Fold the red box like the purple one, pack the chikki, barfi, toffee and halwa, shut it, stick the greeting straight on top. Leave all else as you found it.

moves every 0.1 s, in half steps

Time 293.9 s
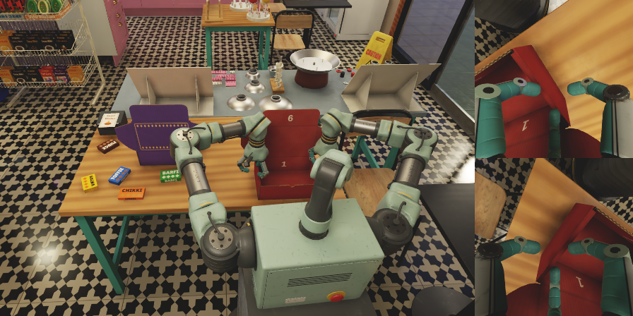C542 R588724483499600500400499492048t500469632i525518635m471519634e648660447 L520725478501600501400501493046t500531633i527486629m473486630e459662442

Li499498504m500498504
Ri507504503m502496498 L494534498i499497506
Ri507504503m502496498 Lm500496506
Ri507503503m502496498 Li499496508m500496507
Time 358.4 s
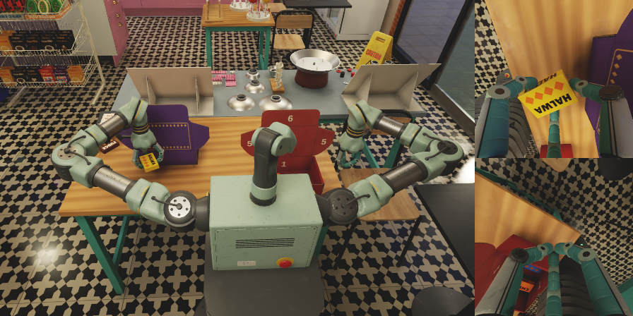C542 R608712478500600500505500400004t500490647i509505646m492505647e655656425 L413712480500600500454500589058t500536646i533481646m467482646e380658418

hold
B498498500
B491491501
Lm512504497 B482481501
B473471501
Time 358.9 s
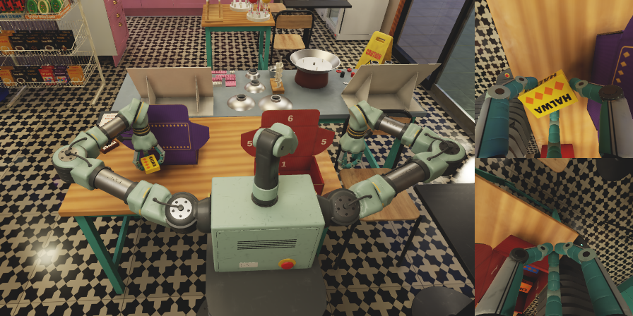C542 R610712476501600499505499400004t500490647i509505646m492505647e658656422 L415713477501600499454501589058t500536646i533481646m467482646e383658414

B465463502
B459457502
B456454503
B456453502
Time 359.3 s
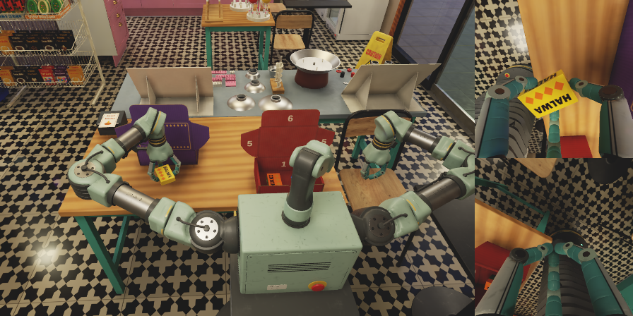C542 R629712460500600500506500400004t500490647i509505646m492505647e676656407 L434712460500600500453500588059t500536646i533481646m467482646e401658398

B457455503
B461459502
B467465502
B474473501
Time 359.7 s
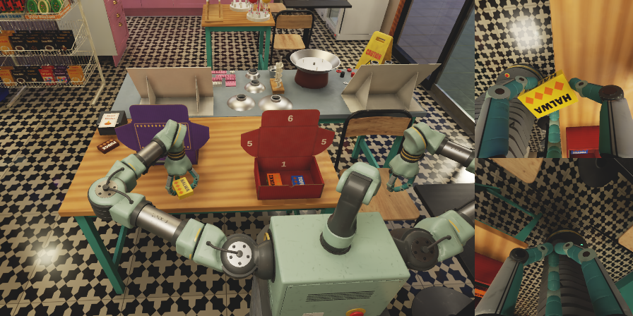C542 R645712446500600500506500400004t500490647i509505646m492505647e694656393 L451712445500600500453500588059t500536646i533481646m467482646e419658382

B483483501
hold
hold
hold
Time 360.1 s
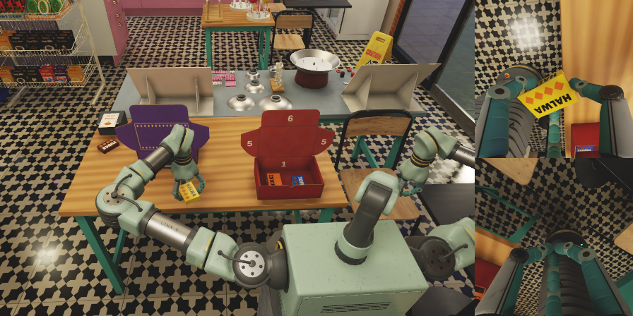C542 R651712441500600500507500400004t500490647i509505646m492505647e698656390 L457712440500600500452500588059t500536646i533481646m467482646e424658378

hold
hold
hold
R502498497
